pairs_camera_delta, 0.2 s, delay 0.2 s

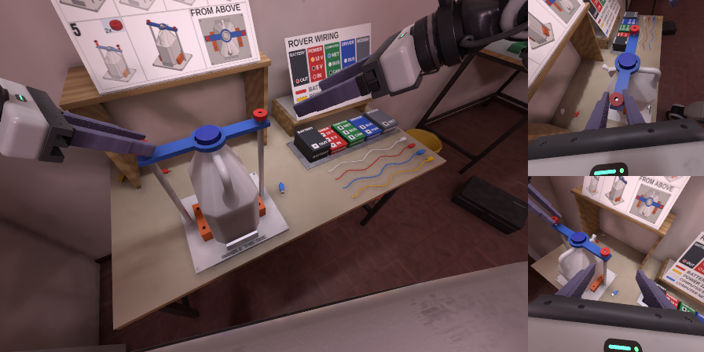R 99 -155 386, -62 6 78, 58 -64 51, 94. L -231 -61 375, 46 8 88, 73 54 -43, 30. Base. Head -11 52. Camera 613, 0 -62 -78

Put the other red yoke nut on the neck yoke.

R: position x=+0 y=+0 z=+0 | L: position x=+0 y=+3 z=+4 rotation rx=+0.0 ry=-0.2 rz=+0.2 grip=-30 | base forward=+0 left=+0 turn_left=+0.0
